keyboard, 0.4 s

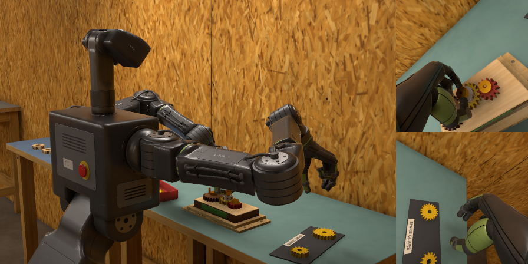R 316 413 1319, 4 100 2, 93 -4 37, 42, tips 16 19 124, 24 75 125, 7 75 125, -10 40 66, -21 39 60. L 93 524 1587, -1 100 -1, -80 -1 -60, 10, tips 18 -29 106, 18 -64 108, 7 -45 63, -10 -43 56, -22 -42 51. Base. Camera 1453, 0 20 98, 100 0 0

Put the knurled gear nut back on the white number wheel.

L> d2 s1 e41 x10
